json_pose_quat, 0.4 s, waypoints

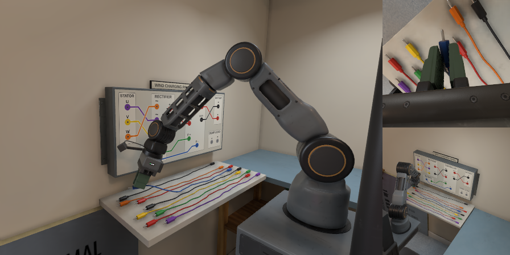R 529 243 84, 18 35 -92, 89 -45 1, 12. Base. Camera -62 615 378, 69 -71 -15, -72 -70 3
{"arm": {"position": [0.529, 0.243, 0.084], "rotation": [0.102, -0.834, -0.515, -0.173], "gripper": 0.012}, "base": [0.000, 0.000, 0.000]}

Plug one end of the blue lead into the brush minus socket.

{"arm": {"position": [0.538, 0.219, 0.106], "rotation": [0.059, -0.929, -0.311, -0.190], "gripper": 0.000}}
